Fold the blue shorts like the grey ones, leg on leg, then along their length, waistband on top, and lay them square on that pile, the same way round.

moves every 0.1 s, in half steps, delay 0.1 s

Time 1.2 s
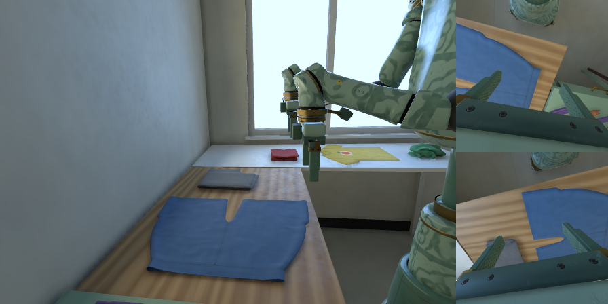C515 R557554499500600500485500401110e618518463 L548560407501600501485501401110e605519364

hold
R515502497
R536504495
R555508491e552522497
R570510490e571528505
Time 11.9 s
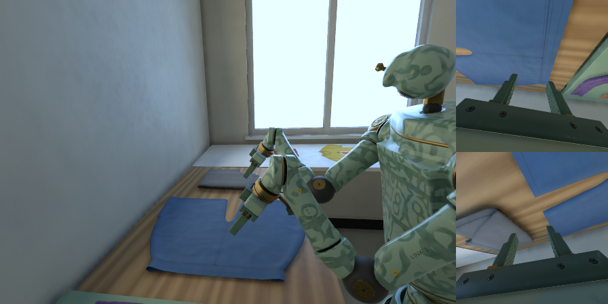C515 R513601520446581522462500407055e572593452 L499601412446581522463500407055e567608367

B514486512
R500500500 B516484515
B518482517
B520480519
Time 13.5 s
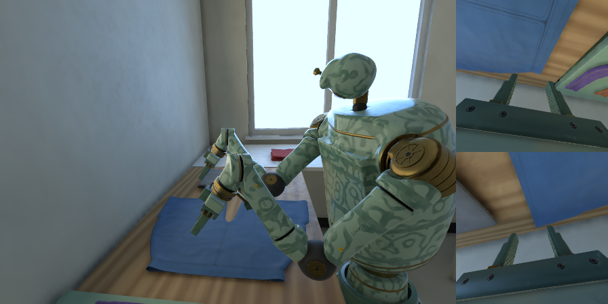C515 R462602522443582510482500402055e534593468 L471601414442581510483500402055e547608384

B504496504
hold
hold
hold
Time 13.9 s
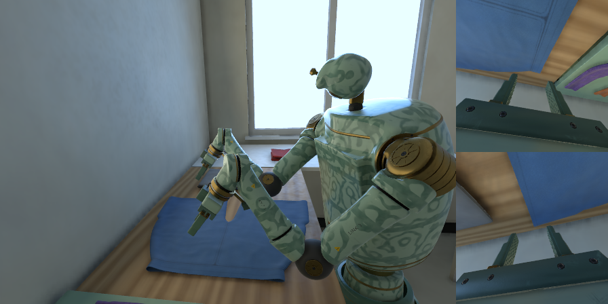C515 R459602522443582510483500401055e531593469 L469601414442581510484500401055e546608384

hold
hold
hold
R486502499e496508518 L487502501500500498500
R468506497498500498500e493512535 L471506502
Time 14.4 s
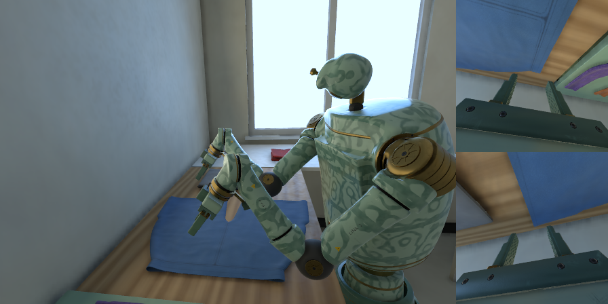C515 R459602522443581509483500401055e531594470 L469601414442581510483500401055e545608384

R455512499499500496500e489512545 L458510503499500496500
R449514497499498496500e486508548 L454514503499500494500
R444518496499498496500e484506554 L452518504499498494500
R440520495499498494500e479494549 L448522505499498496500
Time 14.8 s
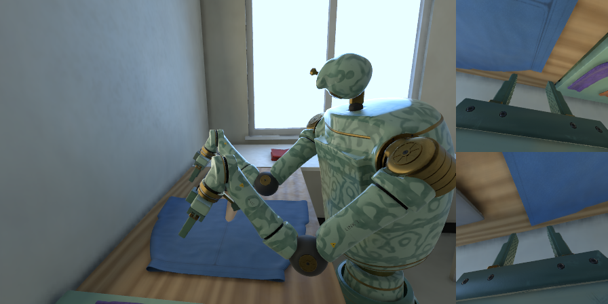C515 R449604522446584509484499401055e528596480 L460604415446583509484500401055e539602383

R437526497499498494500e476480536 L444526504499500496500
R437530497499498496500e474472525 L444530504499500494500
R440534495499500496500e477470524 L448532505499500494500
R446534497 L452534504499500496500
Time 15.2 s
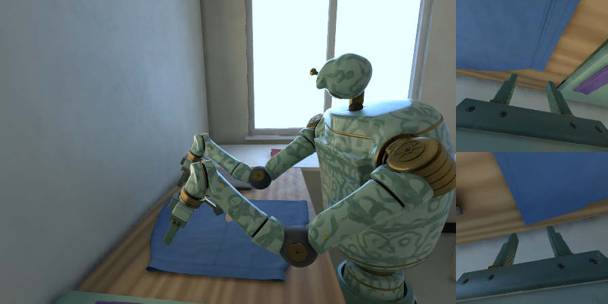C515 R436611521450586508484500401055e523590487 L448610416450586508485500401055e533594383

R454534496500498498500 L458536503501500496500
R460534498498498498500 L465536503500500498500
R466532497498500498500 L471534504500500498500
R474530497 L477532503
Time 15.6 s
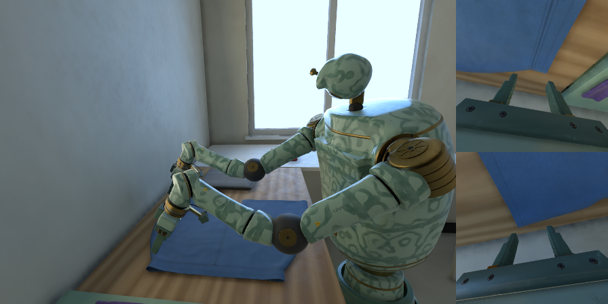C515 R426619520453588507485500401055e519584493 L439618417453588507485500401055e529587385

R480526498500500500500 L485528503500500498500
R486520499 L489520502
R494510501 L494510501
hold
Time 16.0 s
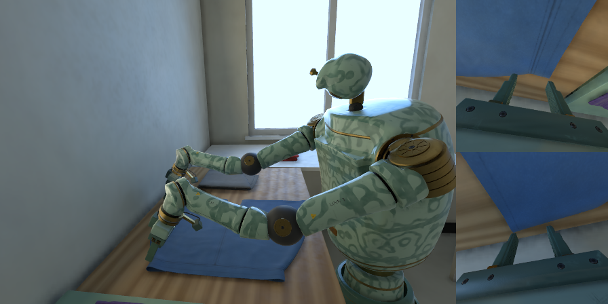C515 R422624520454588507485500401055e517581495 L436624417454588507485500401055e528585386

L502500500
R500498498
hold
hold
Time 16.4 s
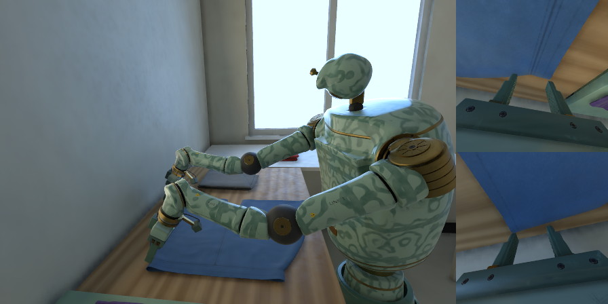C515 R422624520453588507485500401055e517581495 L436624417454588507485500401055e528585386

hold
hold
R502498500 L502496500
R502496500
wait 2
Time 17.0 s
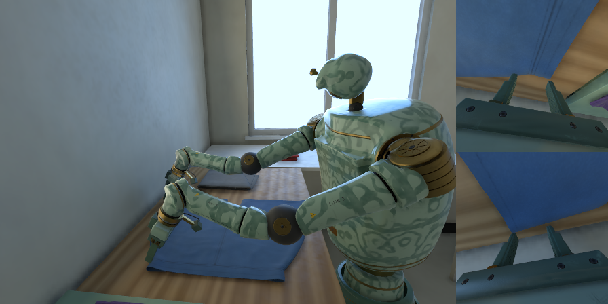C515 R422624520453588507485500401055e517581495 L436624417454588507485500401055e528585386

hold
R502504500 L500504500
R500512500 L500510500
R498518502500498498500 L500516500498500500500
R497516503 L500518500
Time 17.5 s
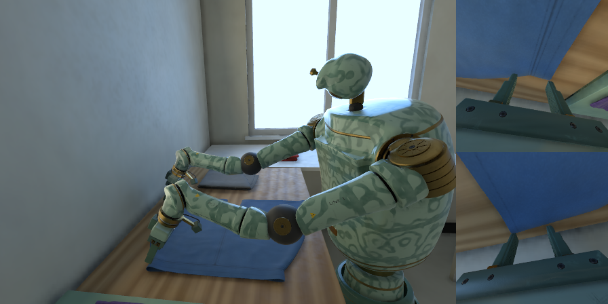C515 R422625520453588507485500401055e517581496 L436625417454588507485500401055e528585386

R499514504 L500516500
R500514502 L500512500
L502506500
hold
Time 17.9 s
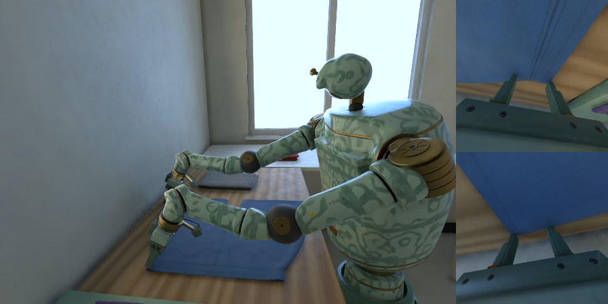C515 R421629521454589507486500401055e517580498 L435629417454588506485499401055e528585387

hold
hold
R502502500 L500500500
R502504500 L500502500
R500506500 L500504500
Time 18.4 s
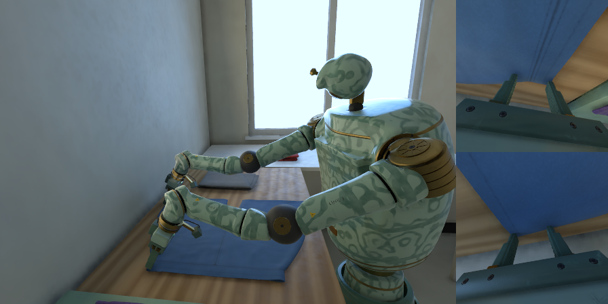C515 R421629521454588507486500401055e517580498 L435629417454588507485500401055e528585387

hold
L500502500
L500502500
L500502500
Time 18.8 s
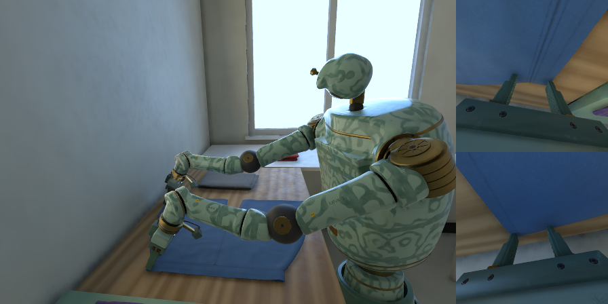C515 R421629521454588507486501401055e517580498 L435630417454588507485500401055e528585387

L500502502
L500504502
hold
hold
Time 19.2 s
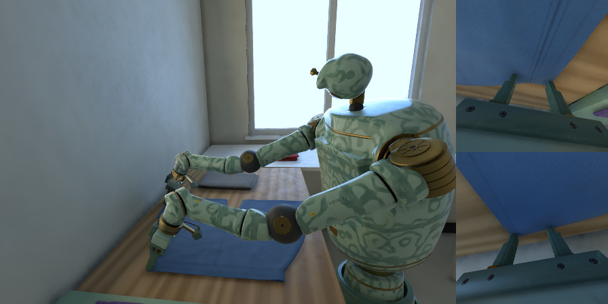C515 R421629521454588507486501401055e516580498 L435631417454588507485500401055e528585387

hold
L502502500
L500504500
R502508500 L500504500
hold
R500506500 L500506500
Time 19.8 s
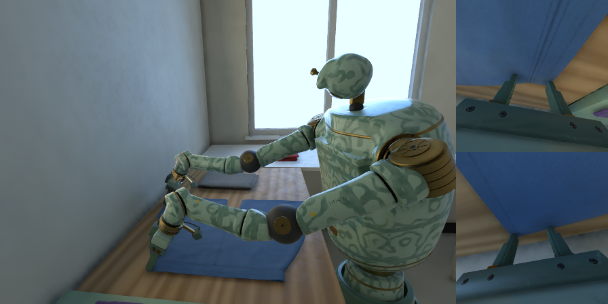C515 R421629521454588507486501401055e517580498 L436631417454588507485500401055e528585387

hold
hold
hold
R500508498498500500495 L500506500500498500495
R501508496 L502506502
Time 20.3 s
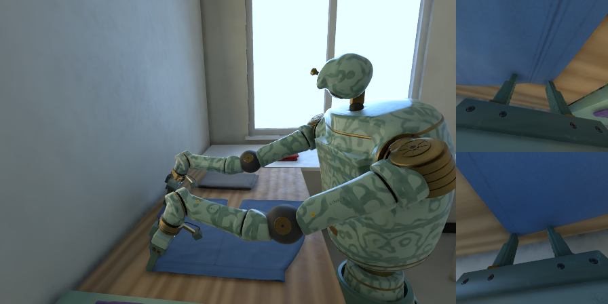C515 R421629521454588507486501401055e516580498 L435631417453588507485500401055e528585387

R501506494498500500494 L501506504498500500493
R500508492 L501506506
R500508492500500500495 L501506506500500498496
L501506506
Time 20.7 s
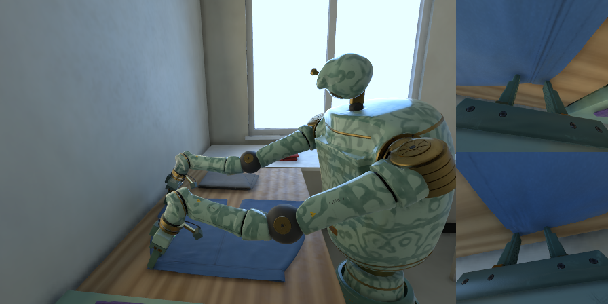C515 R421629520453588507485500401044e517580498 L436631418453588506486499401044e528585388

R499506494498500498495 L501504504500500500494
R500508492 L501506504
R500508492498500500495 L501506504500500500495
R500506492 L501506506
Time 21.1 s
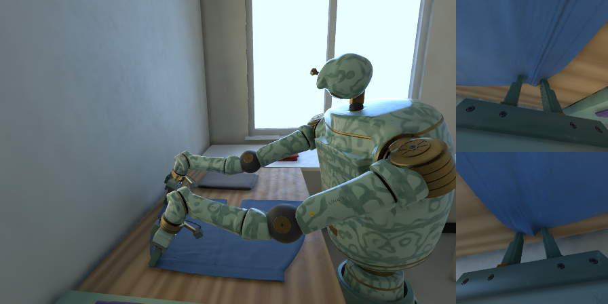C515 R421629519454588507485501401034e516580497 L436631419453588506486499401034e528585388

R499506494498500500495 L501506504500500498495
R500508492 L501506504
R500508492498500498495 L501506504500500498495
R502508492 L501506506
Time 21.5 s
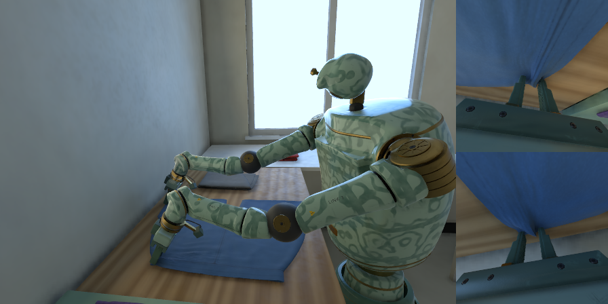C515 R420629518453588507485500401025e517580496 L436631420453588506485499401024e528585389

R502508492500498500494 L501506506500500500495
R500508492 L503506507
R500508492498500498496 L501506506500500500495
R500508492 L501506506
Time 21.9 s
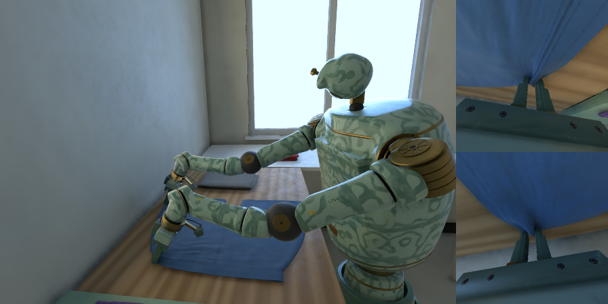C515 R420629517453588507486501401014e517581496 L436631421453588506485499401015e528585389

R500508492498500500496 L501506506500500498495
R500508492 L501506506
R500508492498500500495 L501506506500500498495
R500508492 L501506506500500500495
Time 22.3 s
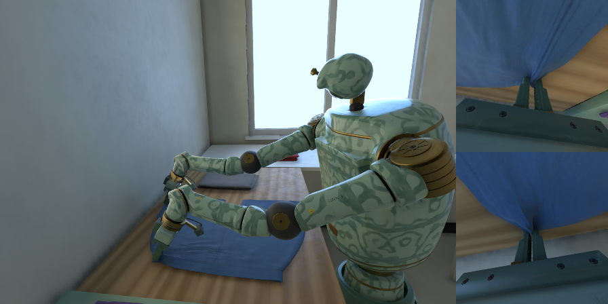C515 R420629516453588507485500401005e517580495 L436631422453588506486499401010e528584390

L501506506500500500495
R501508494
hold
hold
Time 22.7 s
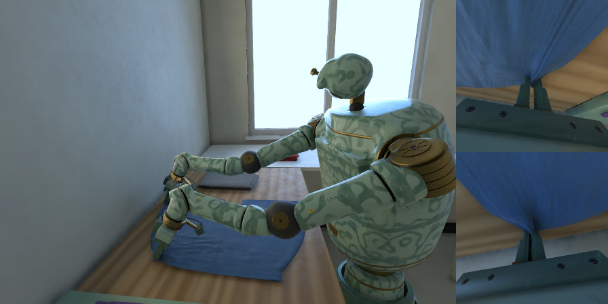C515 R420629515453588507485500401003e517580495 L436631423453588506485499401009e528584391

hold
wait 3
R502492498 L500496500
R503476497 L502486500502500500500
R504462499502500502500 L504476499
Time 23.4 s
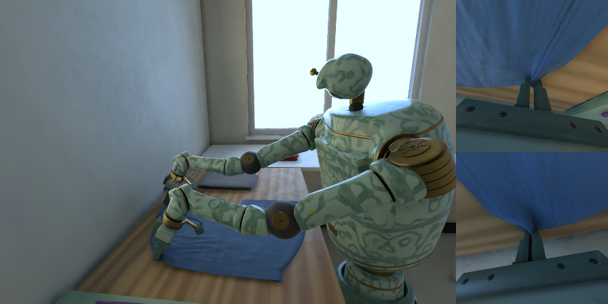C515 R420627515454588506485500401003e517580494 L436630423453588507485500401009e528585390

R511454498 L507472497502500502500
R515450497502500502500 L509468498501500504500
R517446497499500504500 L511468498501500504500
R521444498501500504500 L513466499501500504500
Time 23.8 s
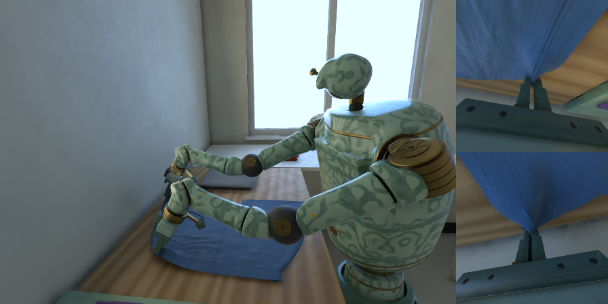C515 R422619514452587507485500401003e518582490 L438624423451587508485500401009e529587389

R525442497501500504500 L515464497501500504500
R527440498501500504500 L519464496501498504500
R529440496501500504500 L519464496501498506500
R535438497501500504500e510508484 L521464496501500506500
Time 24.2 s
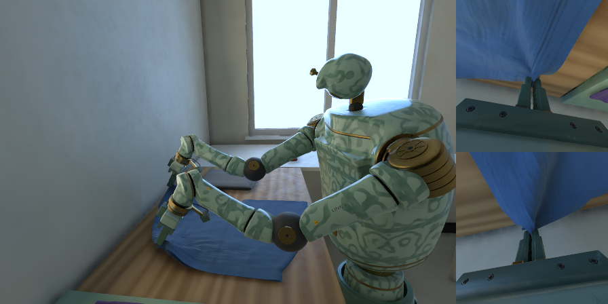C515 R428606514448585507486500401003e520584484 L441617422448585508486501401006e531590387

R538438496501500504500e509510488 L523462497
R540440496501500504500e508516500 L525464497499500504500
R540442494501500504500e507518506 L525466497501500506500
R544444495501500504500e507520516 L528466496501500506500
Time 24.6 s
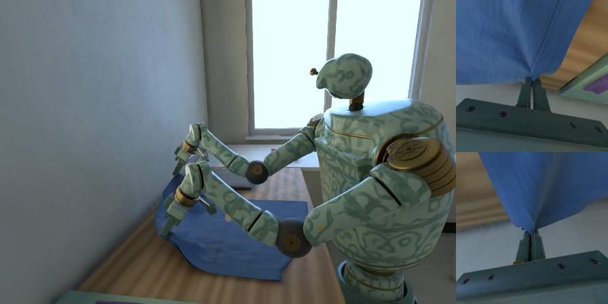C515 R437592512445583508485500401003e522587482 L447608422444583509485501401006e534595386

R546444495501500504500e507516516 L528466494501498506500
R546448495501500504500e505508507 L528470496
R544452495501500504500 L527472498499500504500
R544456493499500504500 L527474498501500504500
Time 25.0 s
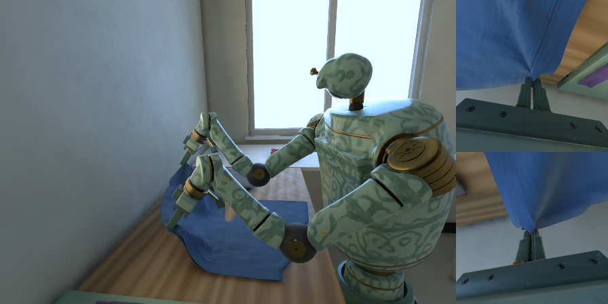C515 R445582511442581509485500401003e523589483 L452602421442581509486500401006e536597386

R544458495499500504500 L528474496501500504500
R542462495502500502500 L528476496499500504500e508510500
R540466496502500502500 L526478495499500504500
R538470496502500502500 L523482497501500504500
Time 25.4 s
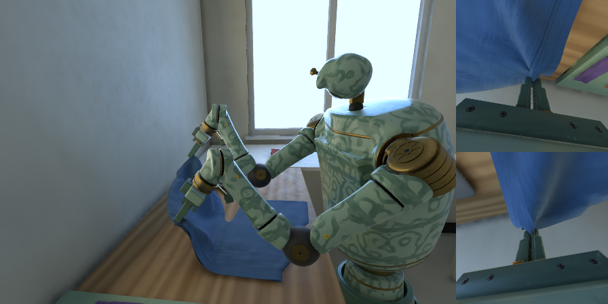C515 R454573510439579509486500401003e524589480 L457597420439579509485500401006e538600386

R536472495502500502500 L521484496
R533474497 L521486498500500502500
R527480498 L517488497500500502500
R517488497500500500500 L511492498
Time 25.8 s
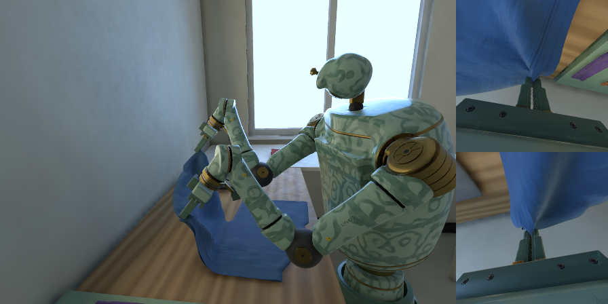C515 R462567509437578509486500401003e524584471 L462593419437577510485500401006e541602388

hold
hold
hold
hold
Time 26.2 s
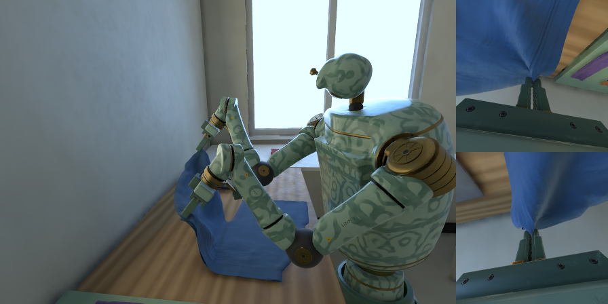C515 R463567508437578509486500401003e524583470 L462593419437577510485500401006e541603388

hold
hold
hold
hold
